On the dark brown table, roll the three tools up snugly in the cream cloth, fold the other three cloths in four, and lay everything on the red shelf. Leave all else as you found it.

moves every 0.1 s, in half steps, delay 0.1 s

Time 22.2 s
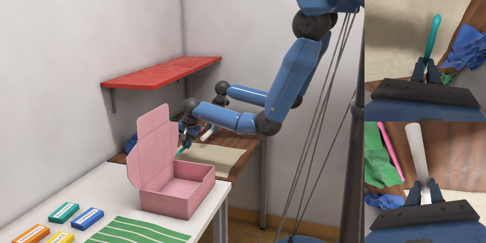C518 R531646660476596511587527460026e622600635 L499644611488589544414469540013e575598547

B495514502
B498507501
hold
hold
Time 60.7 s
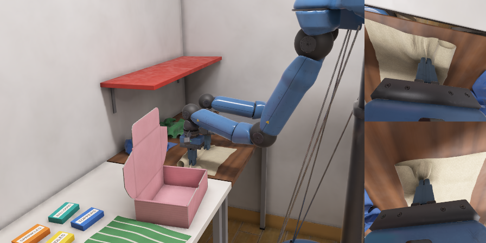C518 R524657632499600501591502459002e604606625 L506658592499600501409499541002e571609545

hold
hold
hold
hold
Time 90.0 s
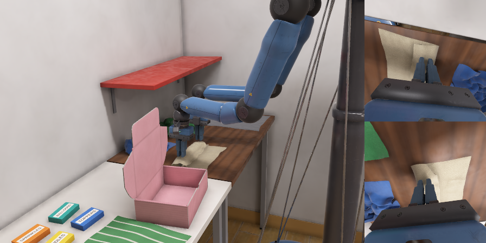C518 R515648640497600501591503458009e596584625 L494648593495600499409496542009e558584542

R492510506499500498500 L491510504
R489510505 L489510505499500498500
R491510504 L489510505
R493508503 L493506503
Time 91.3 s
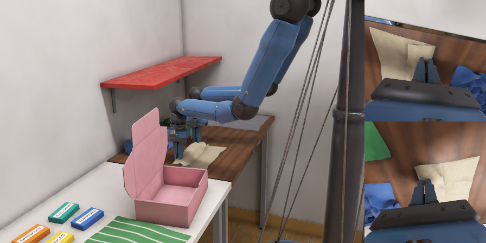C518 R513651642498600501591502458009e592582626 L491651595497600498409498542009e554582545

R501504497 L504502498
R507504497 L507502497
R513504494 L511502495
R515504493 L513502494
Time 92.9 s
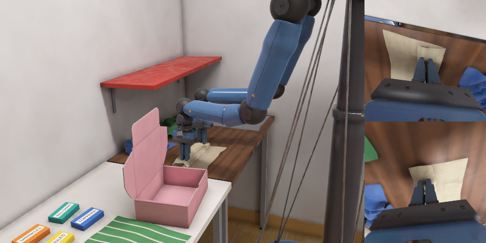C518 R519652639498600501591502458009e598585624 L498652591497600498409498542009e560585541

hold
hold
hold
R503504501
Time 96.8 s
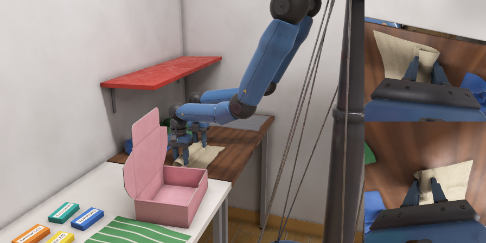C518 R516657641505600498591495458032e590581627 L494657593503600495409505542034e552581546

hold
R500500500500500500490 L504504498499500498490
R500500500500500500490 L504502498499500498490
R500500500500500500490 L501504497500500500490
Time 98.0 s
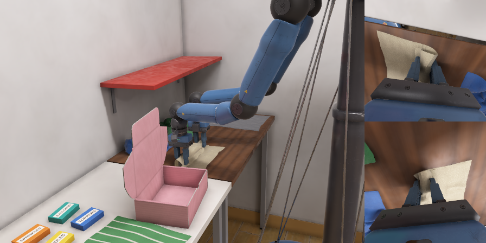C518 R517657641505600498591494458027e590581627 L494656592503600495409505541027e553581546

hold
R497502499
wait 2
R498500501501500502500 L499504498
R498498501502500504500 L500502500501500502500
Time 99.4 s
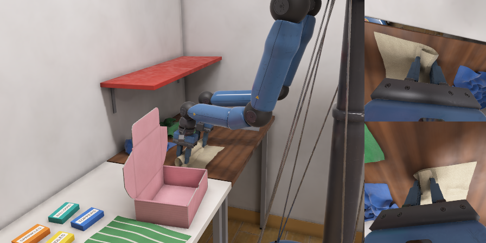C518 R517655641484598508590518459027e604587623 L495654592482598505410482541027e565587537

R500496500510500522500 L502496499510502522500
R502496499511500524500 L502494499510500522500
R502494499511500524500 L502494499509500524500
R502494499511500524500 L504494498511500524500
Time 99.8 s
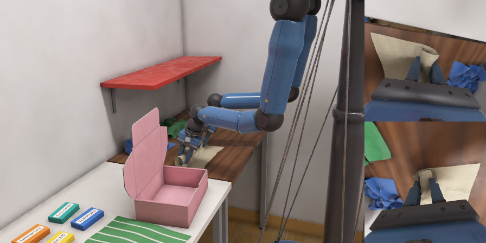C518 R517654641467593516585537461027e615589621 L495653592466593512415464539027e573589530

R502494499511500524500 L504496498511500524500
R502494499509500524500 L502496499511500524500
R502494499509500524500 L502494499511500524500
R502496499511500524500 L501496497511500524500
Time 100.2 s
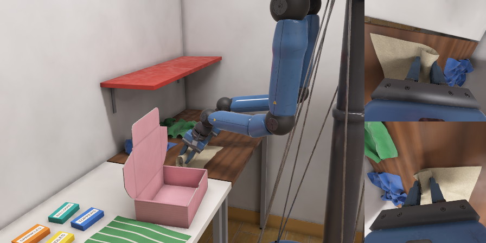C518 R517652640449582524575557466027e627590619 L495652592447583520425444534027e582590522

R502496499511500524500 L501496497511500524500
R502496499510500522500 L502496499511500524500
R504496500510502522500 L504496498511500524500
R502496499511502524500 L502496499511500524500
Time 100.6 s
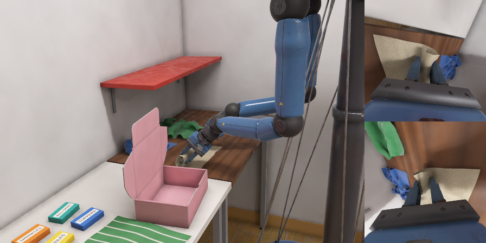C518 R517652640437572529565570470027e632590619 L496651591435572526435430530027e585589518

R502496499511500524500 L501496497510500522500
R502496499510500522500 L501494497510500522500
R503496501509500520500 L504496498510500522500
R503496501508500518500 L502496499508500518500
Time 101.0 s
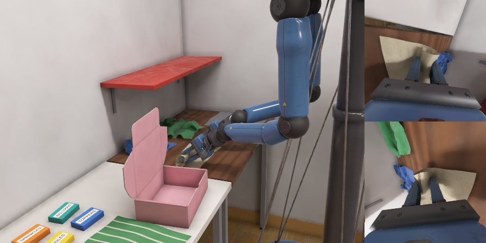C518 R518651640426557535552582476027e636589619 L496650591424557531448418524027e588589514

R502498499506500513500 L502498499506500513500
R501498497503500507500 L502498499503500507500
hold
hold
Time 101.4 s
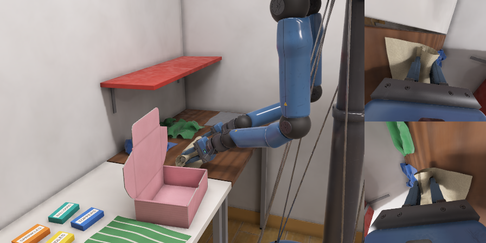C518 R518650640420547537543588480027e638589620 L497650591419548533457412520027e589589513

hold
L499498503500500500510
L499496503501500502517
L499494503
L498494501
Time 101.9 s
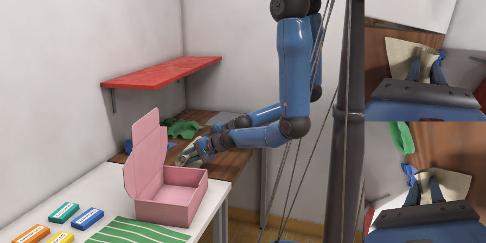C518 R518650640420547537543588480027e638589620 L496650591418547533458412520027e589589513

hold
L500498500
hold
L500500500
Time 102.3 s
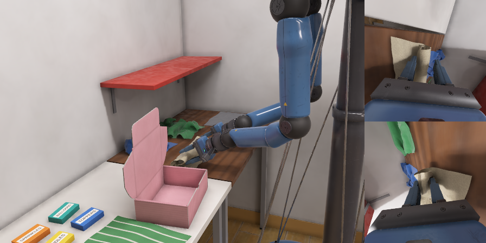C518 R518650640420547537543588481027e638589620 L496649591418547534458412520044e589589513

hold
hold
hold
L500498500498500496500
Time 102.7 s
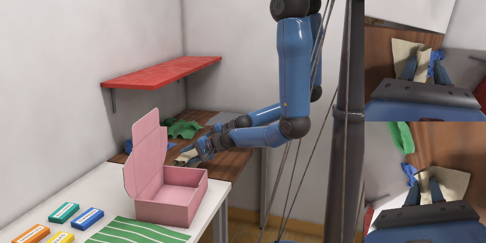C518 R518650640420547537543588481027e638589620 L496649591418547534458412520044e589589513

L500498500496500491507
L497498499492500484500
L496498500490500478514
L496500502487500473500
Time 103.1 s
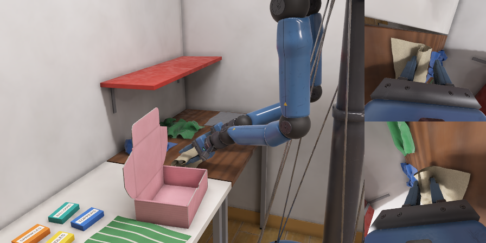C518 R518650640420547537543588481027e638589620 L496649591422553532452415522044e589589514

L499502503486500469513
L501502502486500469500
L501502502485500467504
L500504500485500467500
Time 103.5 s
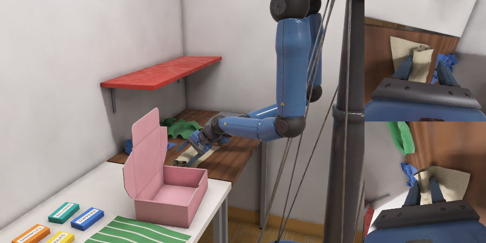C518 R518650640420547537543588481027e638589620 L495649591438574524432433531067e584590520

L500504500485500467500
L500504500485500467500
L500502500485500467500
L502504499485500467500
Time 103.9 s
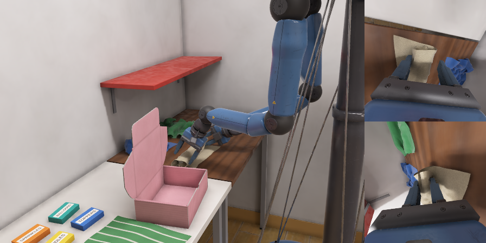C518 R518650640420547537543588481027e638589620 L495650592456588516420453537067e578589526

L502504499485500467503
L502504499486500469500
L502502499486500469500
L504502498485500467500
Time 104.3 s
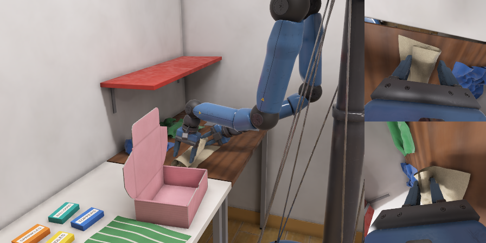C518 R518650640420547537543588481027e638589620 L496651591482598505411482541070e565587537

L504502498485500467496
L504502498485500467500
L504502498486500469493
L505502497486500469500
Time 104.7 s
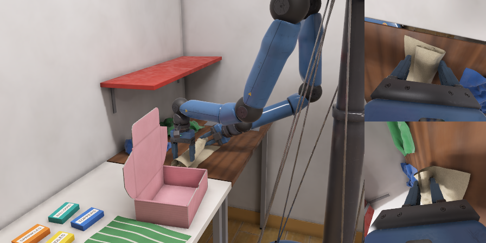C518 R518650640420547537543588481027e638589620 L496651591504600495409506542070e555583544

L505502497485500467491
L504500498487500471500
L504500498489500476500
L504500498492500484500
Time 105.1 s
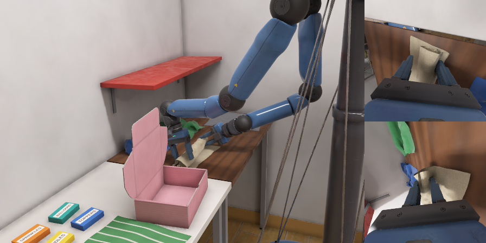C518 R518650640420547537543588481027e638589620 L497652591527595484414531540061e542574553

L502498499494500492500
L502498499496500495500
L502500499499500498500
hold
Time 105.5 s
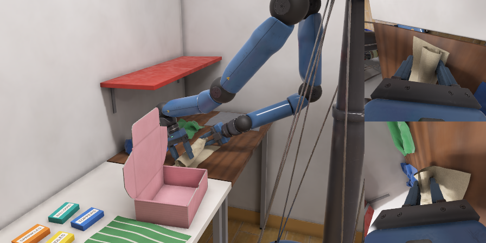C518 R518650640420547537543588481027e638589620 L498652591536591479417541538061e536568558

hold
hold
L496504502504500509500
L491508504508500518497
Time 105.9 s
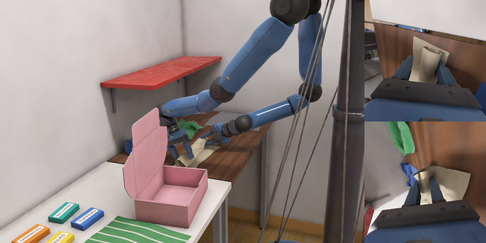C518 R518650640420547537543588481027e638589620 L498652591536591480417541538061e536568557

L494510501508500518500
L500510500508500516489
L504508498508500516500
L505506497506500513492
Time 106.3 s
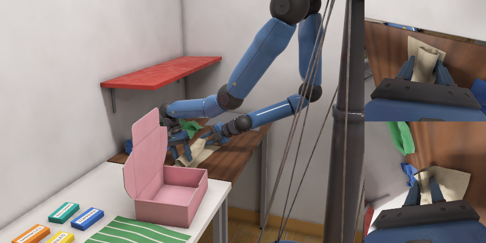C518 R518650640420547537543588481027e638589620 L497654591522597486412526540050e546577551

L504506498503500507500
L504506498501500502492
hold
L504504498
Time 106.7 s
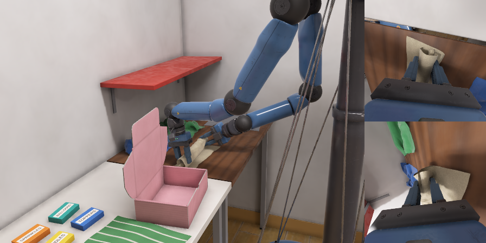C518 R518650640420547537543588481028e638589620 L497655591517598488411521541034e548578549

L502504499500500500496
L502502499
hold
L502500499500500500490
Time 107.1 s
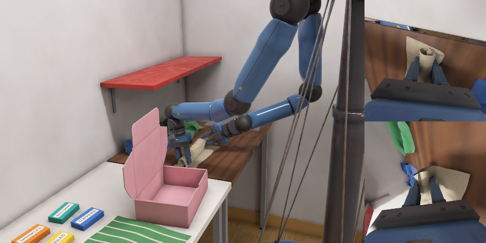C518 R518650640420547537544588481028e638589620 L498656590518598488411521541030e548578549

L502500499500500500490
L502500499500500500490
L500500500500500500490
L500500500500500500490
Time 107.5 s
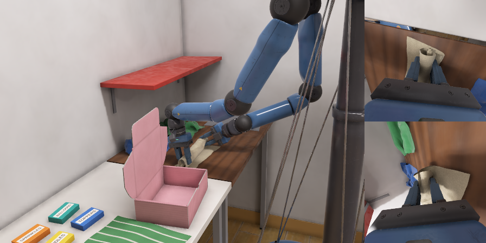C518 R518650640420548537544588481028e638589620 L498656590517598488411521541029e548578549

hold
hold
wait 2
R499500503499500503510
R499502503499502503516
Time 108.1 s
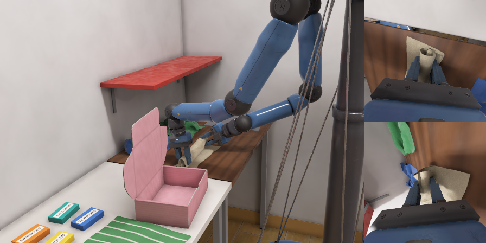C518 R518650640420547537543588481028e638589620 L498656590517598489411521541029e548578549

R499500503498502501500
R498498501498502501521
R503494501497502497500
R508492498497500493516
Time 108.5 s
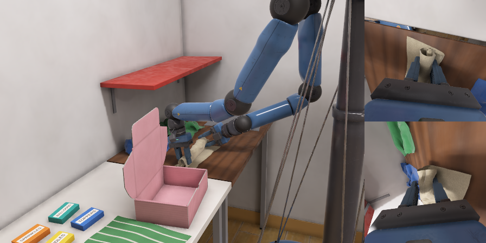C518 R518650640420547537543588480046e637589620 L498656590517598488411521541029e548578549

R514490496496500491500
R515492493495500489500
R508494494497500493500
hold
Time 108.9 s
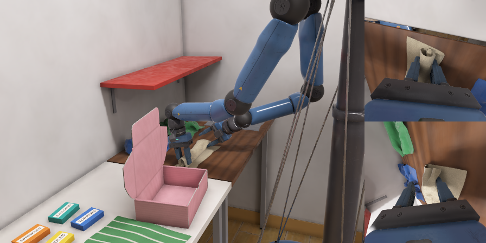C518 R520648639424554535549584477054e640589620 L498656590517598488411521541029e548578549

hold
hold
R500500500498500496500 L500498500501500502500
R502500499497500493503 L500498500503500507500
